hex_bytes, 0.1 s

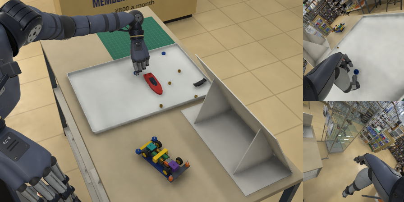R -190 542 341, 0 100 0, 91 0 -43, 96, tips 15 -12 123, 21 106 124, 4 106 125, -13 107 122, -28 104 102. L -65 992 1201, 0 100 0, -17 0 99, 16, tips 17 -25 107, 17 -69 108, 6 -44 74, -10 -40 66, -21 -39 60. Base. Camera 1010, 0 70 71, 100 0 0

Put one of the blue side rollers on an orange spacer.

8008008008008008000008008008008008008008008008008008008008008008008017F8848800800800D50800800800800800800800800800800800800800800800800800800
